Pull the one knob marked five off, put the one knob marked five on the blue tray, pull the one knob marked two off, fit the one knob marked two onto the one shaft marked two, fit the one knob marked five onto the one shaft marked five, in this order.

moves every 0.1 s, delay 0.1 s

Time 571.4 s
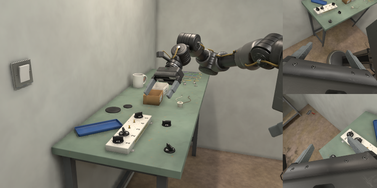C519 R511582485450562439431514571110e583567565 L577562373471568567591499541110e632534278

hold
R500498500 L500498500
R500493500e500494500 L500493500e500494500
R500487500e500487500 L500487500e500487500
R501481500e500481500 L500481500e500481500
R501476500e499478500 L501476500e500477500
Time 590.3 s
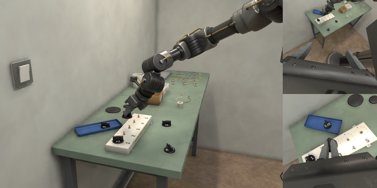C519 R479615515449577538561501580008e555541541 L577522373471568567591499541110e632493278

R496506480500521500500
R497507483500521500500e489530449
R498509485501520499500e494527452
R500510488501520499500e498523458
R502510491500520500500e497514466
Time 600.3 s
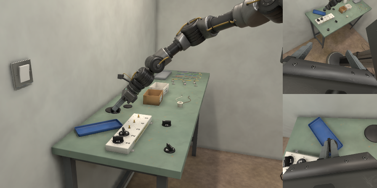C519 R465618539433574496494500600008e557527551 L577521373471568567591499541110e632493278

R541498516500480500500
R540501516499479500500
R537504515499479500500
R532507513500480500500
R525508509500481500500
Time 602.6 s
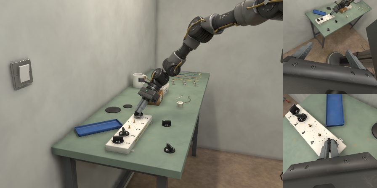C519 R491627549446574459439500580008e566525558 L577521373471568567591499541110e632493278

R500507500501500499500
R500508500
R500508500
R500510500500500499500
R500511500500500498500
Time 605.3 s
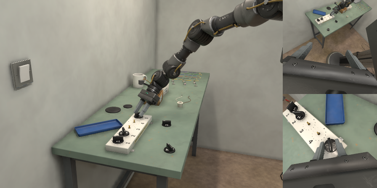C519 R491630549447574459439500579042e566528557 L577521373471568567591499541110e632493278

R502474499
R504467497
R508461495
R512460492
R514463491
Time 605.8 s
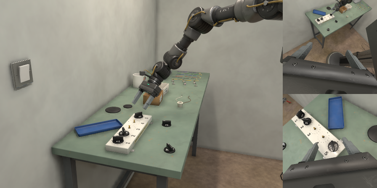C519 R493616548446574459439500580080e567512561 L577521373471568567591499541110e632493278

R514470491
R512478493
R509486495
R504493497
hold
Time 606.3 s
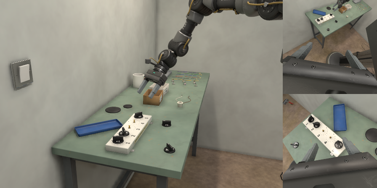C519 R500601544446574460439500579080e567494563 L577521373471568567591499541110e632493278

hold
hold
hold
hold
hold
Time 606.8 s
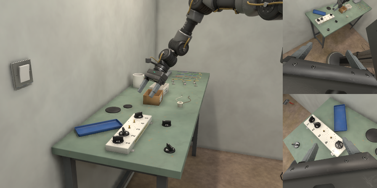C519 R500601543447574459439500579080e567494563 L577521373471568567591499541110e632493278

hold
hold
hold
hold
hold
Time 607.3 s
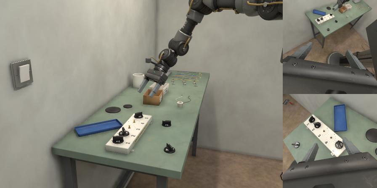C519 R500601543447574459439500579080e567494563 L577521373471568567591499541110e632493278

done
